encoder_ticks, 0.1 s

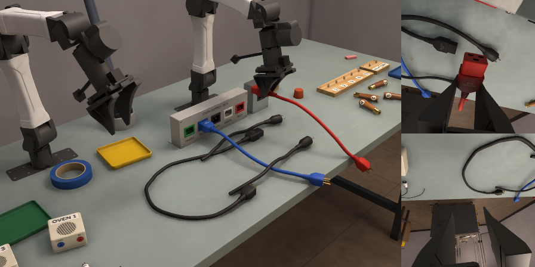R joints 20 -10 98 57 90 0, 362 -190 211, 55 20 -81, -34 94 -1, 52. L joints -7 1 101 64 89 1, 351 334 132, 25 2 -97, -15 99 -2, 33. Camera 1220 -617 713, -68 54 -49, 63 78 -3
2277,1931,3162,2694,3075,2046,52,1966,2054,3194,2779,3064,2065,33

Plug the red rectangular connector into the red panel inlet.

2277,1931,3161,2694,3075,2046,52,1980,2053,3306,2678,3067,2051,28
